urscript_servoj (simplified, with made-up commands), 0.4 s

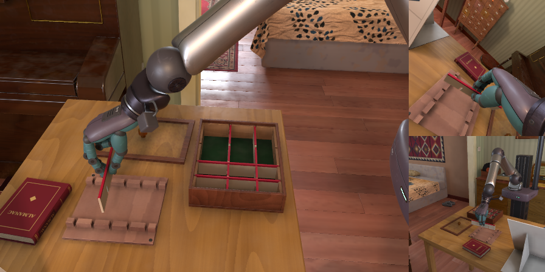R joints 11 47 25 87 -47 13 29, 684 97 93, 5 1 -100, 97 24 5, 0, tips 15 41 124, 24 55 125, 6 55 125, -10 41 57, -21 41 52. Torso joints 660. Camera 392 621 589, 16 -79 -59, -98 -21 1
servoj([0.1898, 0.8194, 0.4329, 1.5160, -0.8189, 0.2202, 0.5107])
rq_move(255)
set_thumb([0.015, 0.041, 0.124])
set_index([0.024, 0.055, 0.125])
set_middle([0.006, 0.055, 0.125])
set_ring([-0.010, 0.041, 0.057])
set_little([-0.021, 0.041, 0.052])
set_torso([0.660])

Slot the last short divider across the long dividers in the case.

servoj([0.8633, 1.0157, 1.0841, 1.6758, -0.6629, 0.4328, -0.4637])
set_thumb([0.016, 0.056, 0.119])
set_index([0.022, 0.047, 0.122])
set_middle([0.005, 0.048, 0.122])
set_ring([-0.010, 0.042, 0.056])
set_little([-0.021, 0.041, 0.051])
